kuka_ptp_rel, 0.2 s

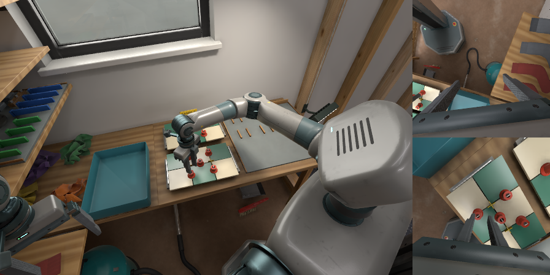R joints 83 13 -81 98 -96 98 66, 564 25 96, 0 0 -100, 31 -95 1, 37. L joints -4 120 16 113 121 -88 27, 435 479 315, 0 0 -100, 0 100 0, 128. Torso joints 610. Base. Camera 88 289 817, 56 -43 -70, -65 -75 -6

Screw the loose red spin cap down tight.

R: PTP_REL {A1 0.15, A2 -0.62, A3 -0.18, A4 -0.25, A5 0.12, A6 -0.04, A7 -3.62}
